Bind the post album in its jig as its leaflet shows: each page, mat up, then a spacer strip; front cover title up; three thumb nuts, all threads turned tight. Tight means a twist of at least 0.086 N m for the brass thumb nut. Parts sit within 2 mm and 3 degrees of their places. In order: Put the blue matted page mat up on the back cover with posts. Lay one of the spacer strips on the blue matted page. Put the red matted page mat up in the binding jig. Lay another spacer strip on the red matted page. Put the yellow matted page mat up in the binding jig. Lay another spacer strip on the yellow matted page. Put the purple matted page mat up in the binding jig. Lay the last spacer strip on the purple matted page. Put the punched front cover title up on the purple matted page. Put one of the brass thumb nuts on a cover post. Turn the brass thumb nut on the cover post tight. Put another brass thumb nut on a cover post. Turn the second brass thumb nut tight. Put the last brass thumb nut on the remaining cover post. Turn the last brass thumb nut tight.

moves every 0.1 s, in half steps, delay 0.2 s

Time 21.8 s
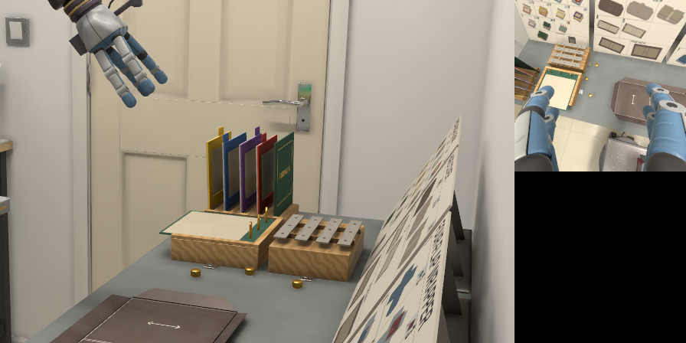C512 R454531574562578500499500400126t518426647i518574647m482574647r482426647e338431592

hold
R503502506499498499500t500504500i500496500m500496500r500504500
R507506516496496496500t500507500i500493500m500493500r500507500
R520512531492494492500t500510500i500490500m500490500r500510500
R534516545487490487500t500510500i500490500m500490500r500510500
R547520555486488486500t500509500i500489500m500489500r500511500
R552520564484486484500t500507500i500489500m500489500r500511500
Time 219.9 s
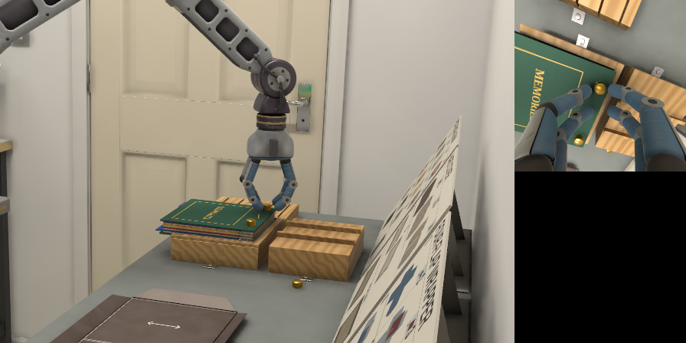C512 R508592635500600500599500513022t518481647i518519646m482518646r482482646e435475614

R510500516500380500500
R507500518500380500500
R503502520500382500500
R499500518500382500500
R494500517500380500500
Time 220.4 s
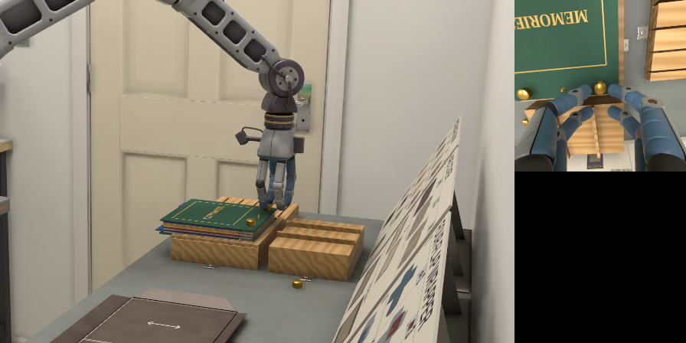C512 R512592638499600499521501598022t518481647i518519646m482518646r482482646e437479615

R493502516500380500500
R489504514501380501500
R486506511501382501500
R483506508501382499500
R482506504501388499500
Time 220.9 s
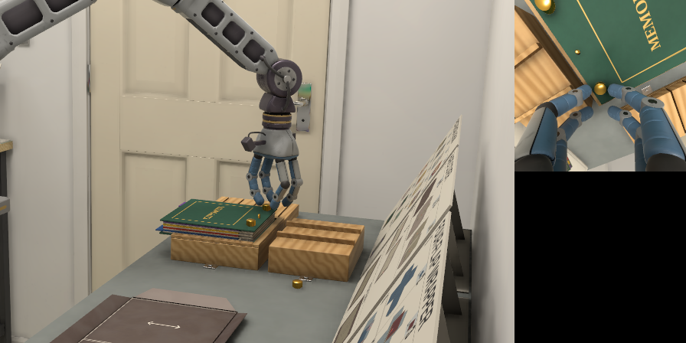C512 R511592643499600500421499561022t518481647i518519646m482518646r482482646e436479618

R489504500500430500500
R497502500500476500500
R500500500500496500500
hold
Rt500502500i500499500m500499500r500501500
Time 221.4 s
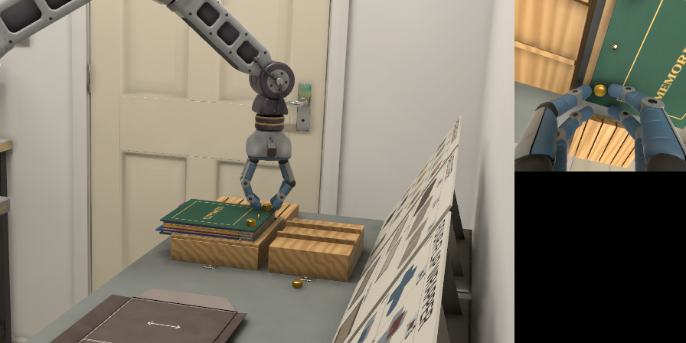C512 R508594644499600500400499491022t518481647i518519646m482518646r482482646e435477618

Rt500505500i500496500m500495500r500504500
Rt500505500
Rt500505500i500496500m500495500r500504500
Rt500501500i500496500m500496500r500504500
Rt500504499i500496499m500496499r500504499
R501500499500508500500t500508496i500490496m500491496r500509496
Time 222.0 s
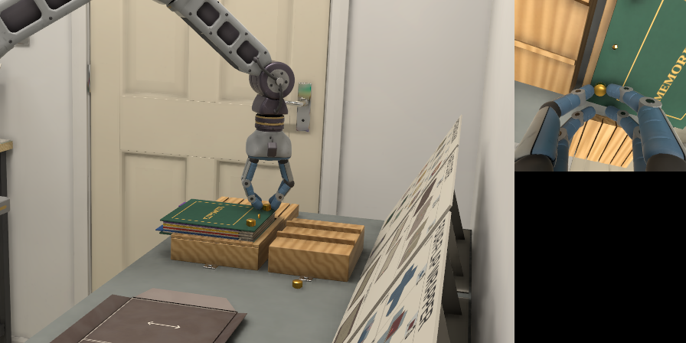C512 R508593644499600500400499490016t518485647i518516646m482515647r482485646e435477618

R507500499500550500500t500512494i500484493m500486493r500514493
R514500497500594500500
R517500494500616500500t500512495i500484493m500491496
R516500490500620500500r500508497
R513500487499620501500
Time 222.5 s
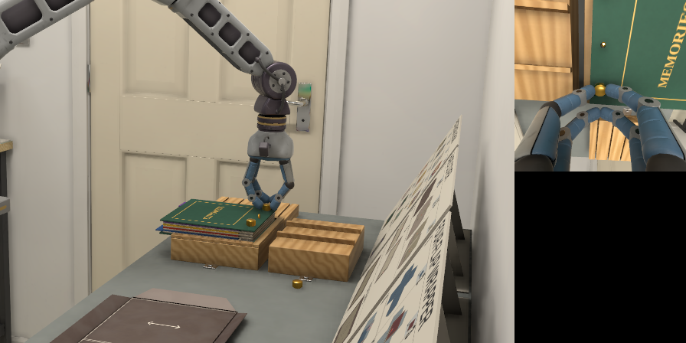C512 R509594644499600500403499526012t518486646i518515646m482506643r482494643e436478618

R510500484499618501500
R507500482500618500500
R503500480500620500500
R497500480500620500500
R493500482500620500500
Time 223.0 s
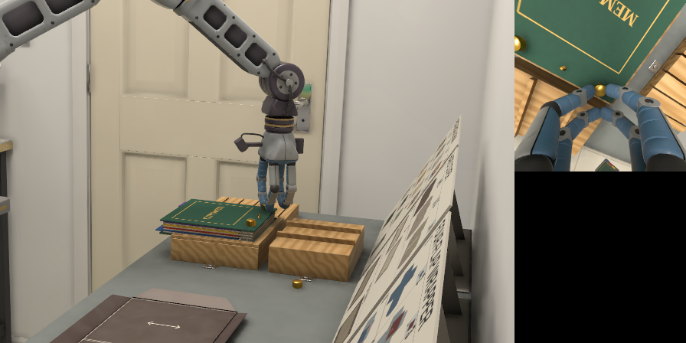C512 R512594640499600500481500598012t518487646i518515646m482505643r482494643e438480616

R490498484500620500500
R487498487499620501500
R484500490499618501500
R483500494500618500500
R483498497500620500500
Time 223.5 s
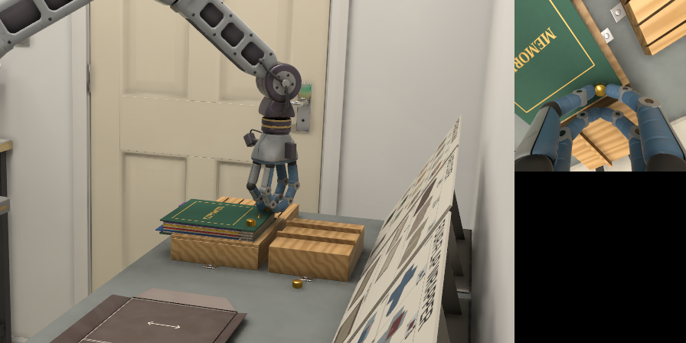C512 R510594635499600500581501559012t518487646i518515646m482505643r482494643e437478614

R482498501500620500500
R483500506500620500500
R484500510500620500500
R487498513500620500500
R490500516500620500500
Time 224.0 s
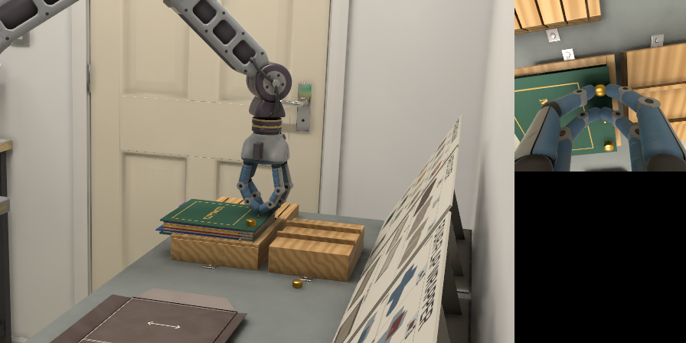C512 R506594635499600500589500454012t518487646i518515646m482505643r482494643e434474614

R494500517500620500500
R499498518500620500500
R501500518500620500500
R506500517500618500500
R510500516499618501500
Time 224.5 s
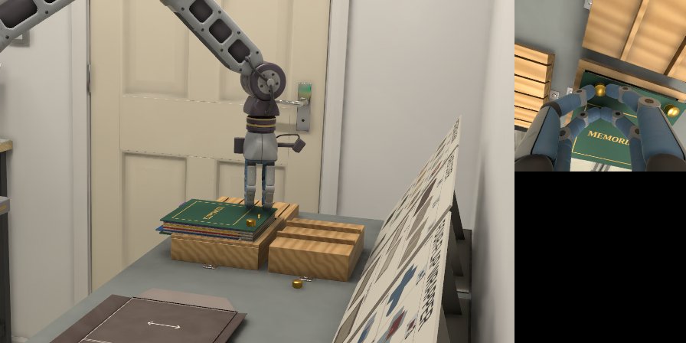C512 R503594639500600500497500400012t518486646i518515646m482505643r482494643e433473616

R510500513500610500500
R507500507500570500500
hold
hold
hold
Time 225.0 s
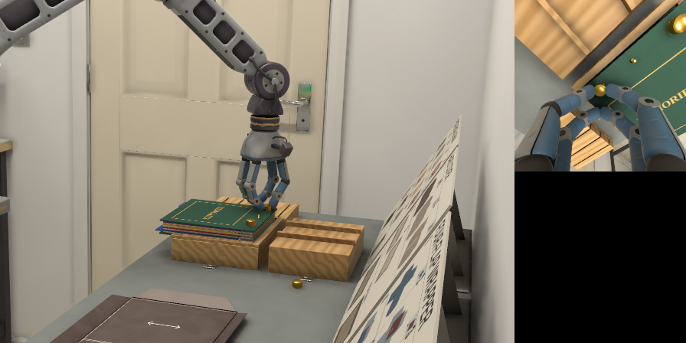C512 R505594643500600500418500443012t518486646i518515646m482505643r482494643e434476618

Rt501509497i499487496m500494498r500506498
Rt500503499i500496499m500498499r500502499
Rt500499500i500501500m500501500r500499500
R499500499500492500500
R494498494500450500500t500499500m500501500r500499500
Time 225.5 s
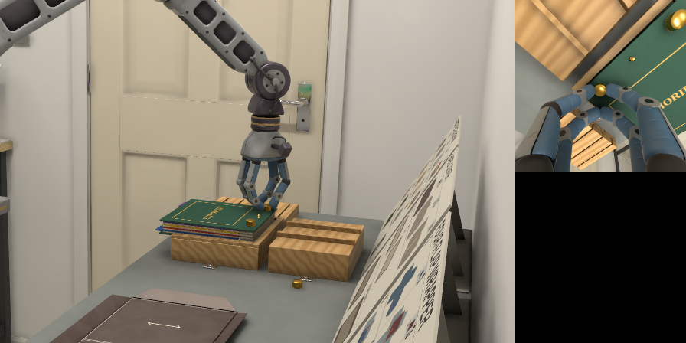C512 R505594643499600500416499446013t518486647i518515646m482506644r482494644e434476618

R490496490500406500500i500501500r500499500
R490494484500386500500t500497500i500503500m500503500r500497500
R493494482500382500500i500503500
R497494483500382500500
R500494483500380500500i500501500m500506501r500495501
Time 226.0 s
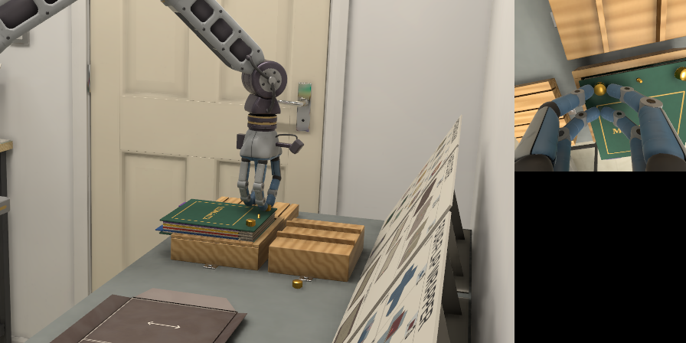C512 R504593641499600499459499409018t518484647i518517646m482508644r482491644e433474617

R504496482501380501500i500499500m500507502r500494502
R509500483501380501500i500499500m500507502r500493502
R511502486500380500500m500505502r500495502
R514500489500382500500m500503501
R518500493500382500500m500502501r500498501
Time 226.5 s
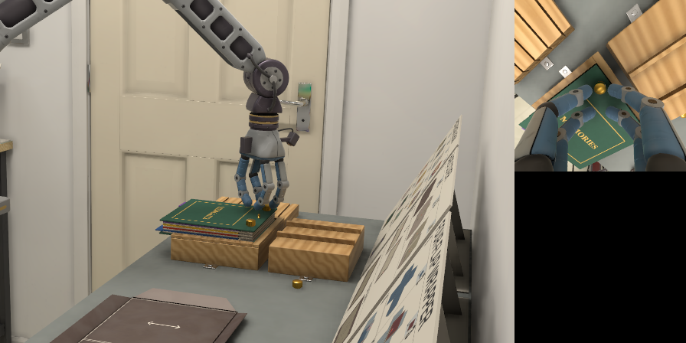C512 R505592636499600500572500431021t518482647i518519646m482516646r482484645e433473614

R520500497501380499500
R517500500500380500500
R517500506500380500500
R516502510500380500500
R514500511500382500500
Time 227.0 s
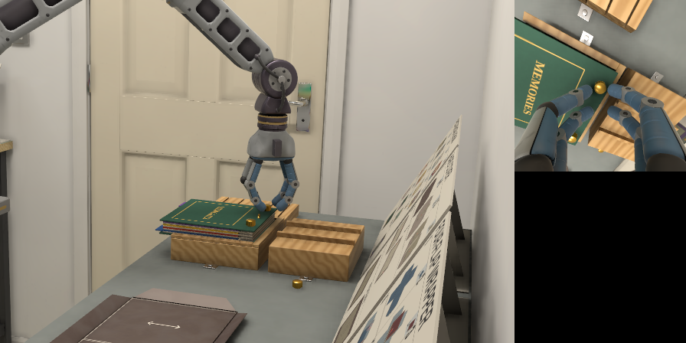C512 R509592635499600499594501535021t518482647i518519646m482518647r482482647e435475613

R511500514500382500500
R507500518500380500500
R503500520500380500500
R499500518500382500500
R496500516500382500500
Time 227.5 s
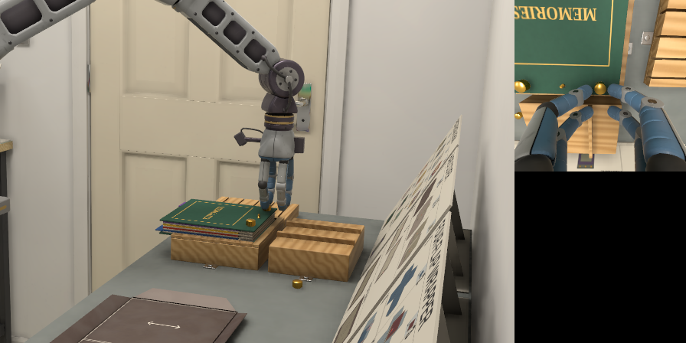C512 R512592639499600499510501600021t518482647i518519646m482518647r482481647e437478615

R493502516500380500500
R489504514500380500500
R484506513501380501500
R483506508501382501500
R483506503501390499500
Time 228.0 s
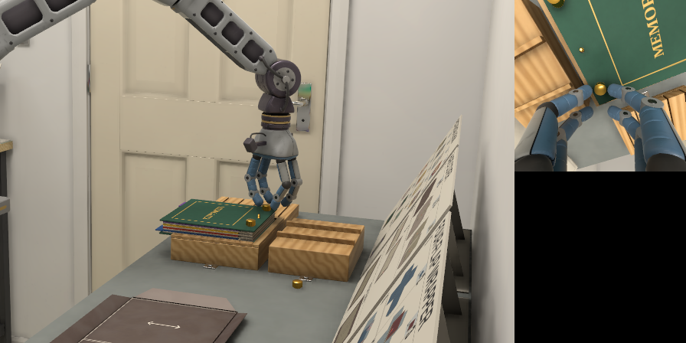C512 R510593643499600499415500552021t518482647i518519646m482518647r482481647e436479618

R489504500501430499500
R496502499500474500500
hold
hold
Rt501502500i500499500m500498500r500502500
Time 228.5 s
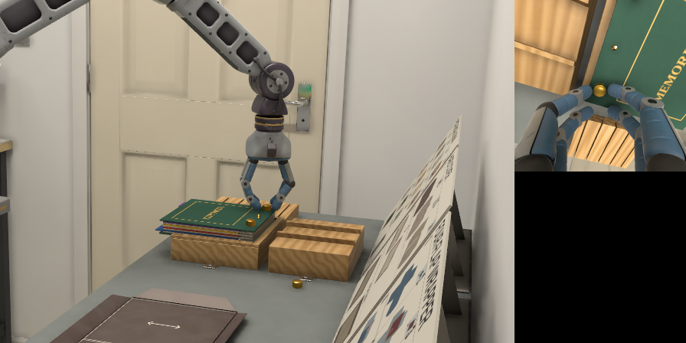C512 R507594643499600500401499490021t518482647i518519646m482518647r482481647e435477618

Rt501505500i500496500m500495500r500505500
Rt500505500
Rt500505500i500496500m500495500r500505500
Rt500501500i500498500m500499500r500501500
R501500501500508500500t500505498i500494498m500494498r500506498
R507500501500550500500t500510496i500487495m500489495r500511495
R514502497500594500500t500513494i500483493m500485493r500515493
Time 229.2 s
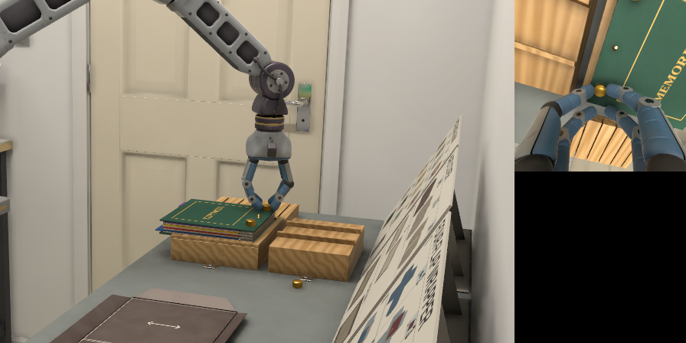C512 R508594643499600500400499490015t518485647i518516647m482513647r482487647e435477618

R517502494500616500500i500484493
R516500490499620501500t500513495i500483493m500490496r500509496
R513500487499620501500m500491496
R509500486500620500500
R507500484500618500500
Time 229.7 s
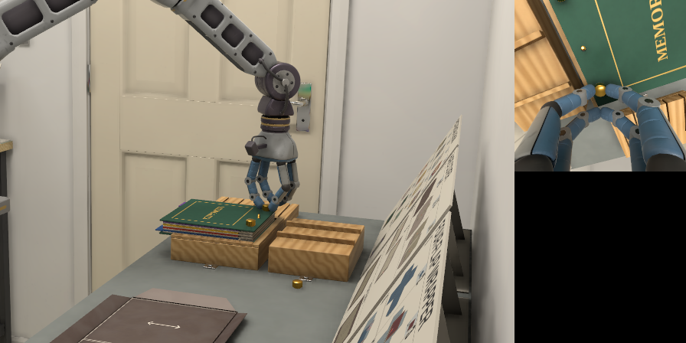C512 R511594642499600500424500566012t518487646i518515646m482506643r482494643e437480618

R503500483500618500500
R499500482500620500500t500512495i500485494m500492497r500508497
R494500483500620500500
R492500486500620500500t500511495m500493497r500507497
R487500487500620500500t500511496i500486495
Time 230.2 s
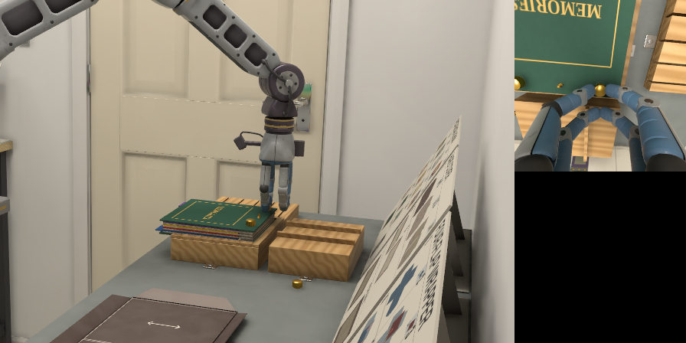C512 R512594638499600500515500599012t518487647i518515646m482506643r482494643e438479615

R484500490500620500500t500510496i500487495m500494497r500506497
R483500494500620500500r500506498
R483500497499620501500m500495498r500505498
R482500501499620501500i500488495
R483500506500620500500
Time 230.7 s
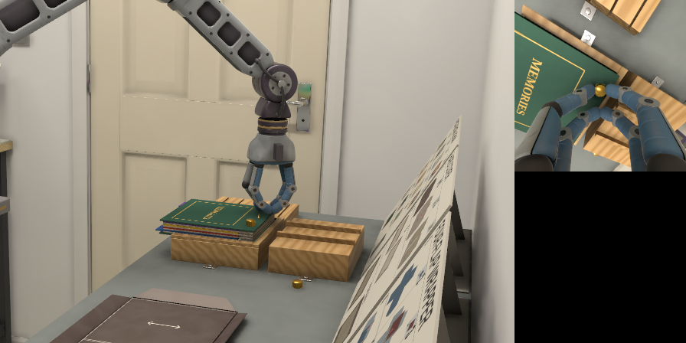C512 R508594635500600500598500519012t518486647i518515646m482506644r482494644e436476614

R484500510500618500500r500505498
R487500513500618500500t500509497i499488496m500495498
R490500516500620500500i499488496
R494500517500620500500i499488496
R499500518499620501500
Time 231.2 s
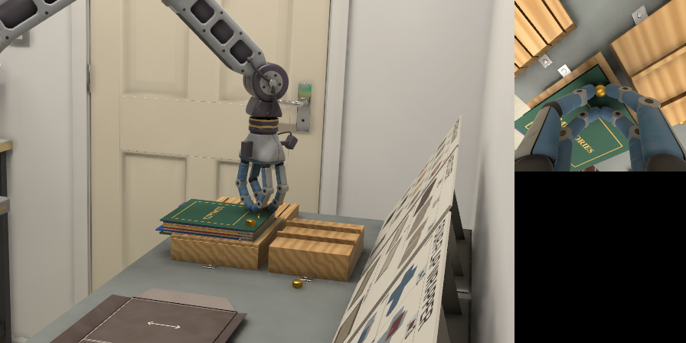C512 R504594636499600500569500427012t518486647i518515646m482506644r482494644e434474615

R501500518499620501500t501508496i499489496m500497498r500503498
R504500518500620500500t501507497i499490497m500498499r500502499
R510500516500620500500i499491497
R511500511500610500500t500508497i499489496m500497499r500503499
R507500507500568500500t500509496i499487495m500495498r500505498
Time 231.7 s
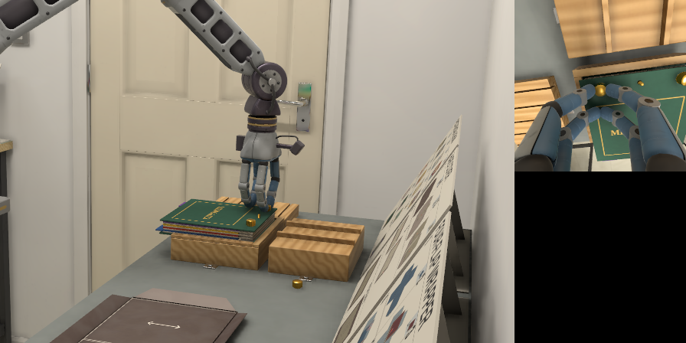C512 R504594641499600500454499411013t519486647i518515647m482506644r482493644e433474617

R503500503500526500500i499487495
Ri499487495
Ri499487495
Rt500507497i499490496m500496498r500504498
R500500500500498500500t500502499i500497499m500499499r500501499
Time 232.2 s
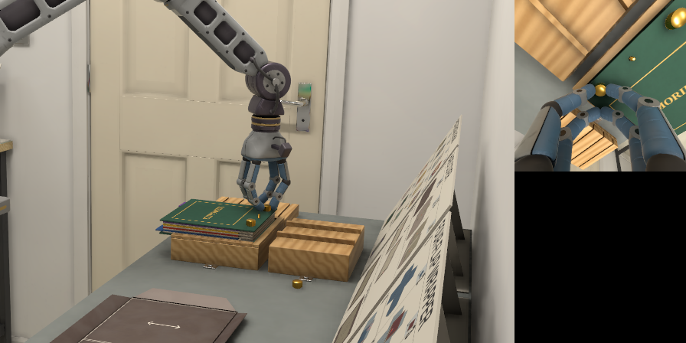C512 R506594643499600500415499447013t519487647i518515647m482506644r482493644e434476618

Rt500499500i500501500m500501500r500499500
hold
R499500499500492500500t500499500i500501500m500501500r500499500
R494498494500450500500t500499500i500501500m500501500r500499500
R489496489500406500500t500497500i500503500m500503500r500497500
R489494486500386500500t500496500i500504500m500504500r500496500
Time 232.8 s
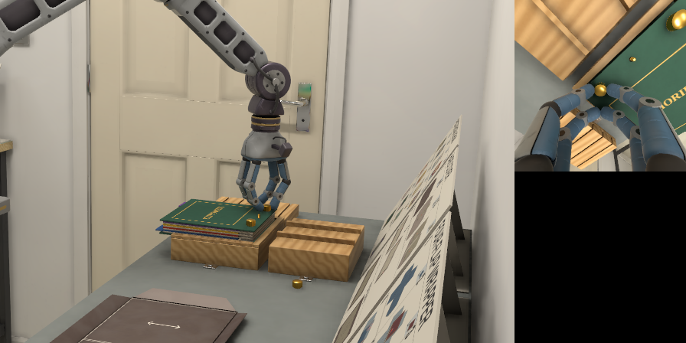C512 R505594643499600500417499445016t519485647i518517647m482507644r482492644e434476618

R492494483500382500500i500503500
R499494482501382499500t500499500i500501500m500507502r500494502
R501494482500382500500i500499500m500507502r500494502
R504498482500380500500r500494502
R507500484500380500500m500504501r500496501
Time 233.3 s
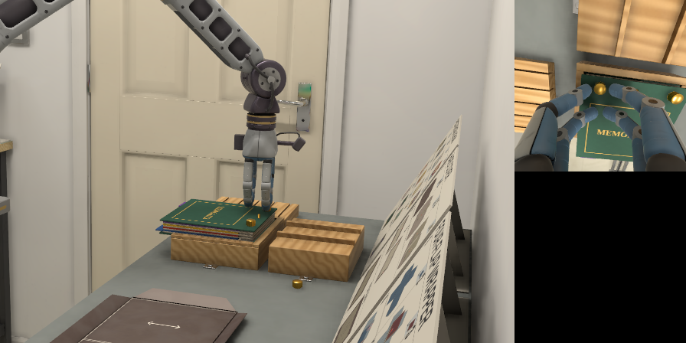C512 R503592639500600500502500400024t519481647i518520647m482512644r482488644e433473616

R511500486500380500500
R516500490500380500500
R518500493500382500500
R520500497500382500500
R518500501500380500500
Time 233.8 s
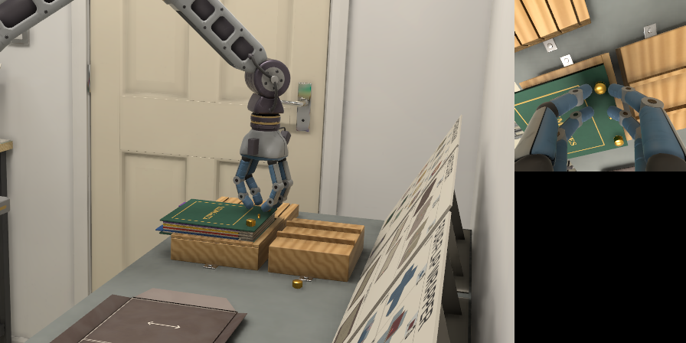C512 R506592635500600500591500458022t519481647i518519647m482518646r482482646e434473614

R516500504500380500500
R514500509500380500500
R516500513500380500500
R513500516500382500500
R507500516500382500500
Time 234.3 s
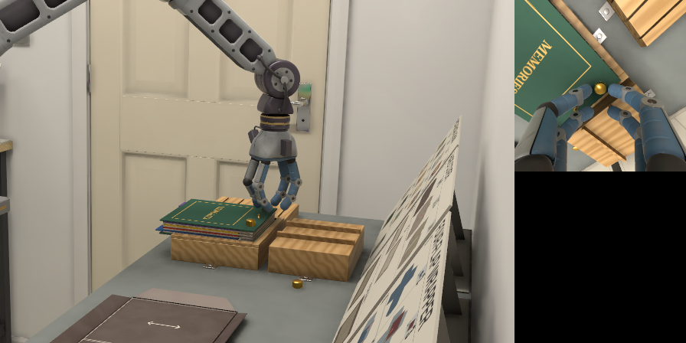C512 R511592636500600500577501563022t519481647i518519647m482518646r482482646e436477614

R501500518500380500500
R500500520500380500500
R496502518500382500500
R491504514500382500500
R487504513500380500500
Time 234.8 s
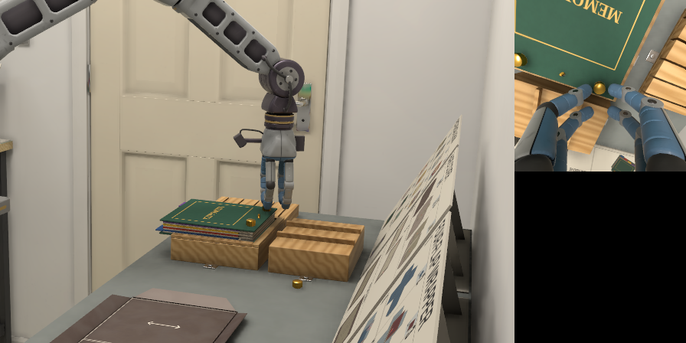C512 R512592640499600500488500599022t519481647i518519647m482518646r482482646e437479616

R486504511500380500500
R484506510500382500500
R484506504501390501500
R489504500501430501500
R496502499500474500500
